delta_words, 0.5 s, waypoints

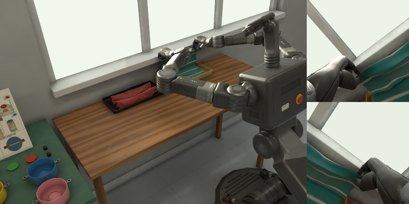R 228 789 1811, -31 84 45, -47 -55 69, 0, tips 15 41 123, 16 55 124, 7 45 63, -11 43 56, -22 42 51. L 16 789 1667, -31 83 46, 47 55 -69, 0, tips 16 -40 123, 16 -55 124, 7 -45 63, -10 -43 56, -22 -42 51. Base. Camera 937, -3 55 83, 100 6 0

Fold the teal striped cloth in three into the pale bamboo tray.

R left 3 down 12 away 4 tipaway 1 tipleft 1 open 1t501509497i501490496m500500500r500500500l501500501 L left 3 down 12 away 4 tipaway 1 tipleft 1 open 1t501491497i501507497m500500500r500500500l501500501 B500500500
